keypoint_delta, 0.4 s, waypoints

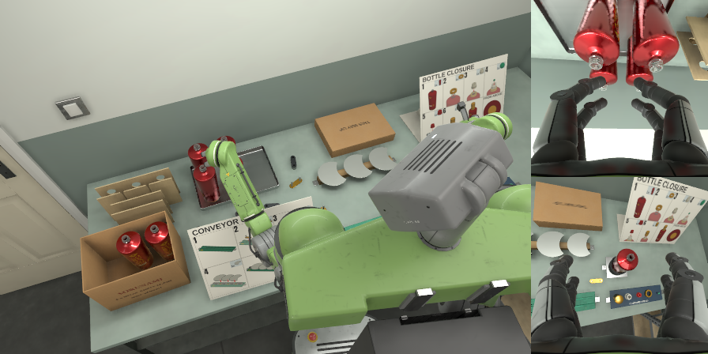R 572 937 820, 8 75 65, 93 -29 22, 126, tips 18 -74 147, 18 74 147, -18 74 147, -18 -74 147. L -235 1032 833, -23 76 61, -94 0 -35, 38, tips 18 27 147, 18 -27 147, -18 -27 147, -18 27 147. Base. Camera 1297, -5 82 58, 100 6 0

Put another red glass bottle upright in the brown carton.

R500500500501500500501501500i500500500m500500500 L529525530514501509508500498t500500500i500500500m500500500r500500500 B500500500
